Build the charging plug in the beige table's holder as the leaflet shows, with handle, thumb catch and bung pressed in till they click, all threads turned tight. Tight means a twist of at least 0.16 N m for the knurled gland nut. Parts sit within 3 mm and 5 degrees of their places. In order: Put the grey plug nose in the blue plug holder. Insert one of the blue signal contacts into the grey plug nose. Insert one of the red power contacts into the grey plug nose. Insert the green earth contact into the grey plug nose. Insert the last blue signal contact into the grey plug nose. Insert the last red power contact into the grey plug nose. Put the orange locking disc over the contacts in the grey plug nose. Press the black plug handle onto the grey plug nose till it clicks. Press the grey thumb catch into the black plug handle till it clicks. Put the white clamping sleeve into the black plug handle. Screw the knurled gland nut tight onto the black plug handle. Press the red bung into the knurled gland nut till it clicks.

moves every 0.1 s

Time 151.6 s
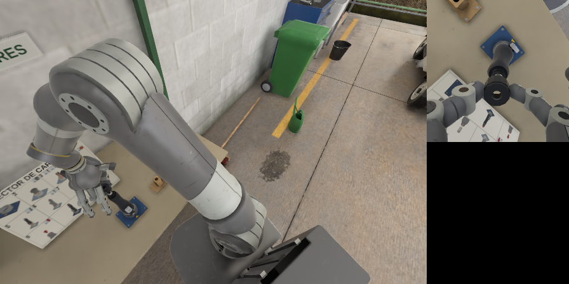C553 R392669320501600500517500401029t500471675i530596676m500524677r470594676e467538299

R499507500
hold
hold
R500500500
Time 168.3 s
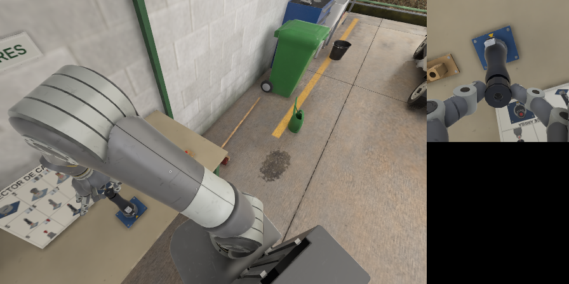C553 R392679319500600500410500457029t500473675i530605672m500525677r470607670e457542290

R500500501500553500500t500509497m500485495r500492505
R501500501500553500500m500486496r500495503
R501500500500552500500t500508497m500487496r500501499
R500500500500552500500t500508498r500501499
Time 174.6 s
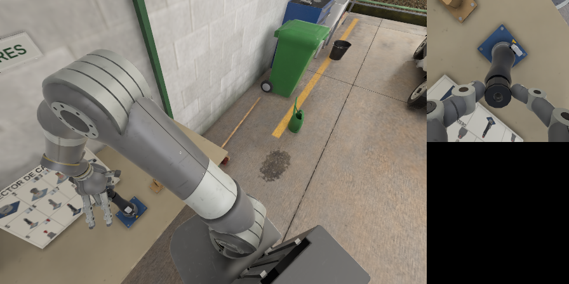C553 R392679319500600500511500401033t500471676i530624657m500527677r470624657e461542300

R500500500500528500500t500518493i500493506m500472489r500493506
R500500500500541500500t500519493i500492507m500472489r500493506
R500499500500550500500t500519494i500492506r500492506
R500499500500554500500t500517495i500492506m500476492r500492506
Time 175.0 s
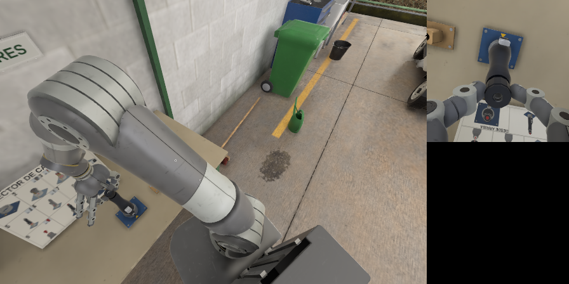C553 R392679319501600500446500416029t500473675i530615665m500525677r470616664e459542296

R500499500500555500500t500515495i500492506m500478492r500492506e494500482
R500499500500554500500t500514496i500492505m500480493r500492505
R500500500501554500500t500512496i500492505m500482494r500492505
R501499501501554500500t500510497i500496502m500484495r500492505
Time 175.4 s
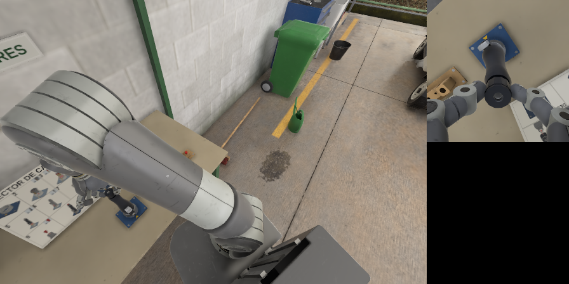C553 R392680319500600500401500485029t500473675i530606671m500525677r470606671e457543289

R501499500500554500500i500495503m500485495r500492504
R500500500500555500500t500509497i500495503m500486496e493504480
R500500500500554500500i500495503m500487496r500496502
R500500500500554500500t500508498m500488497r500495502
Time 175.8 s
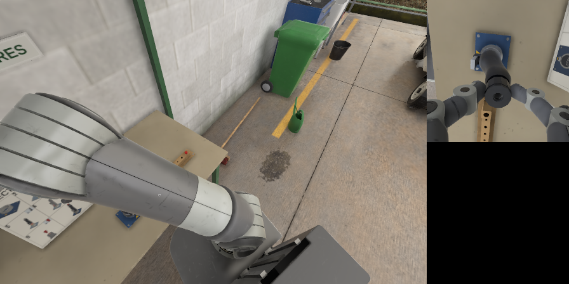C553 R392679320500600500423500564030t500473675i530601674m500526677r470599674e454544281

R501500501500554500500
R501500501500554500500e492508478
R501500500500554500500t500507498m500489497
R500500499500554500500m500490497
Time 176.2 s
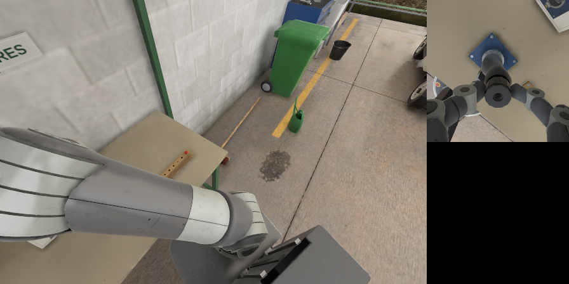C553 R392679320500600500497500600030t500472676i530600674m500526678r470595676e451547271

R501500500500554499500t500506498m500491497
R501500500500554500500
R500501500500554500500e490515475
R501500500500554500500
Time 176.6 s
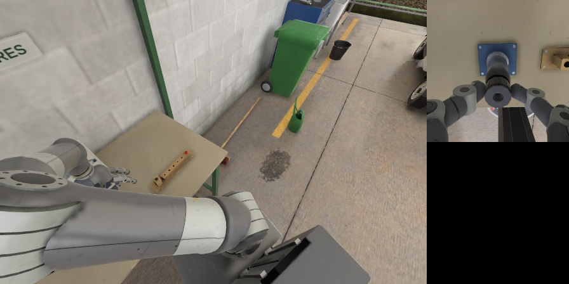C553 R392679320500600500573500568030t500472676i530600674m500526677r470595676e447552261

R500500500500550500500t500507498m500489497
R500500500500531500500t500508498m500488497
R500500500500510500500
hold
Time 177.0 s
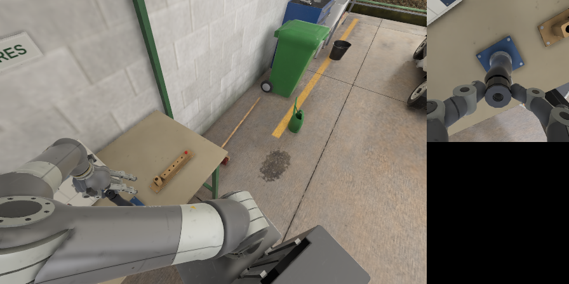C553 R392679320500600500593500535030t500472676i530600674m500526678r470595676e444557255

Rm500489497
R500500500500501500500t500510497i500501499m500486496r500502499
R501500500500506500500t500518493i500503498m500473489r500505498
R501500500500510500500t500527488i500502499m500460480r500504498
